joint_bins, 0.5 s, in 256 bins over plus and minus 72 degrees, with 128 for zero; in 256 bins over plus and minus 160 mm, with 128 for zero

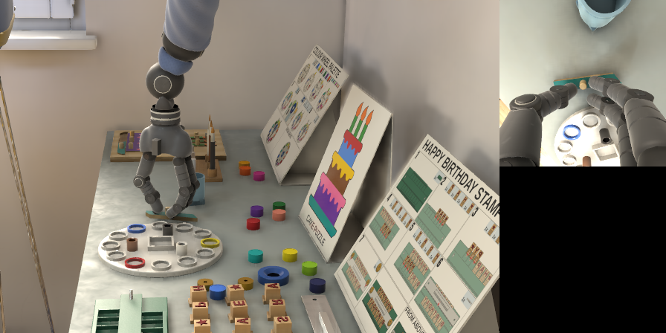R joints 90 42 -135 127 -52 -25 -161, 475 -246 32, 0 -1 -100, 84 -54 0, 16, tips 0 -20 177, 15 18 178, -15 18 178. Torso joints 823. Camera 292 -1867 648, 21 93 -31, 98 -21 2

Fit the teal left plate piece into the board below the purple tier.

128 128 128 128 128 128 128 0 128 135 128 128 123 128 128 121 128 128
